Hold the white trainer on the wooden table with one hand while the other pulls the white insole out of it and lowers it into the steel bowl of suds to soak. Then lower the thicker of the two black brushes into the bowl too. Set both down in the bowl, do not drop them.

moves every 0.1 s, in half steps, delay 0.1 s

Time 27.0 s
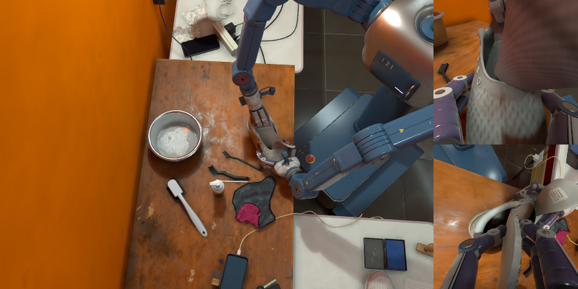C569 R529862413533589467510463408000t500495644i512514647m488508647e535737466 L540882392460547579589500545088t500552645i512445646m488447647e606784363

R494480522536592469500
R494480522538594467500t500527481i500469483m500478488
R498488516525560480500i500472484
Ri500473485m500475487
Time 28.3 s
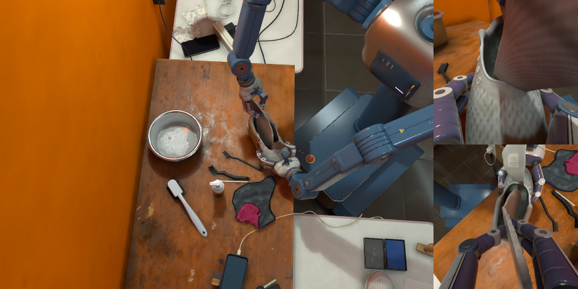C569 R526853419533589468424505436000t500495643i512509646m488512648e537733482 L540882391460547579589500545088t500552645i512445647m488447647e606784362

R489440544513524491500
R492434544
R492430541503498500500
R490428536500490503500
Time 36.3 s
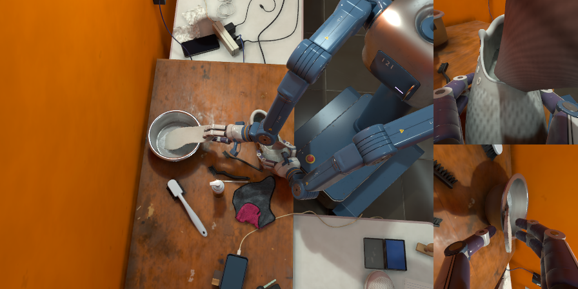C569 R482862396417553515447415508032t500475645i512524646m488524646e559755413 L540882391461547579589500545088t500552645i512445647m488447647e606784362

hold
R511492495 Lt500482499i500517500m500517500
R519488482 Lt500499500i500500501m500500501
R527482464503492494500 Lt500502500i500498500m500498500
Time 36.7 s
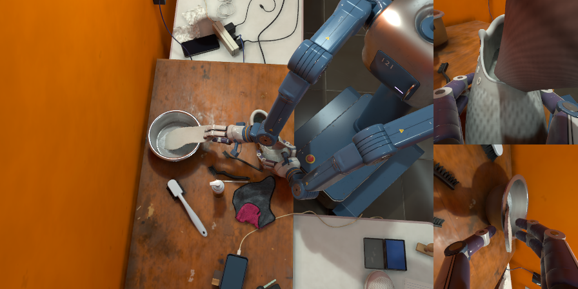C569 R484861394417553515447415508032t500475645i512524646m488524646e561755412 L540882391461547579589500545090t500553645i512445647m488446647e606784362

R530476447507484490500t500505500i500495500m500495500 Lt500504500i500496500m500496500
R526482451510478485500 Lt500511501i500491500m500490500
R518492467512474481500t500501500i500499500m500499500 Lt500517501i500486500m500484500
R513498479512470478500t500508498i500494499m500494499 Lt500512501i500489500m500487500
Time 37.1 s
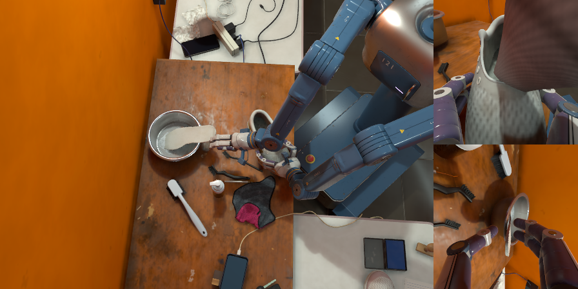C569 R489858383421561507439421492024t500479645i512520646m488520646e566750410 L540882391461547579589500545111t500563646i512435647m488436647e606784362

R509502489512470478500t500501500i500499500m500499500 Lt500508500m500494500
R509504492513472479500t500507498i500495499m500495499
R510506493513472479500t500498501i500501501m500501501 Lm500501500
R510506493513470479500 L510488496
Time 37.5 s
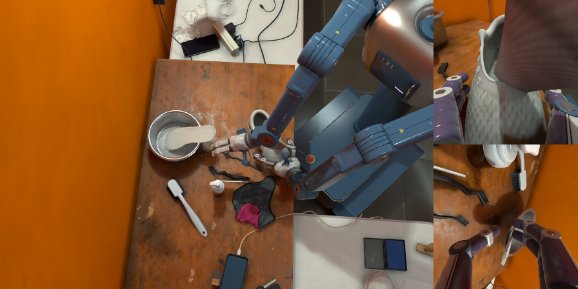C569 R490859380432573498431434471017t500483644i512517646m488517646e564746413 L540882391461547579589500545124t500571646i512429647m488430647e606784362

R509506495513470479500 L513482485
R510508496512472478500i500501500m500501500 L522474468
R510512496512472478500 L530464453
R510514496512472481500 L537454438
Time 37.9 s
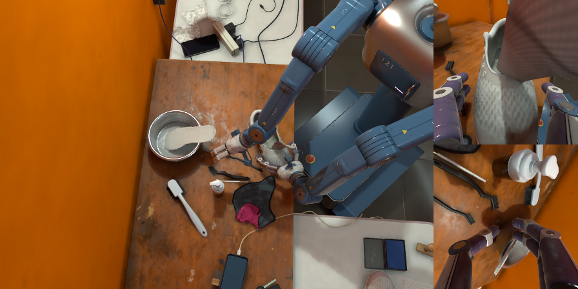C569 R491861377446584493430450450022t500480645i512519647m488519647e560744416 L544877383460547579589500545124t500571646i512429647m488430647e607779358

R510516496512470481500 L542448428
R510516496512470481500 L542442428
R509518495513470479500 L542436425
R510520496513470479500 L540432429
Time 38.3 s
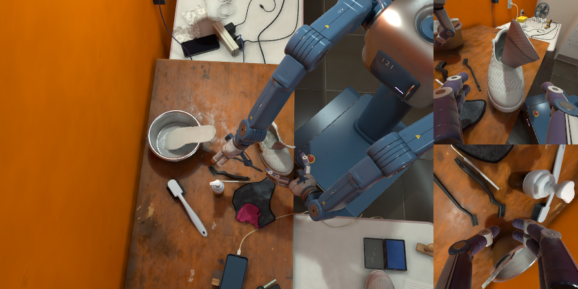C569 R492865374461592491436466431022t500480645i512519647m488519647e556748418 L552865366460547579589500545124t500571646i512429647m488430647e613767347

R510520493512470481500 L539432433
R510522493512468481500 L535436437
R510522493513468479500 L529448449
R510524493513470479500 L519462465
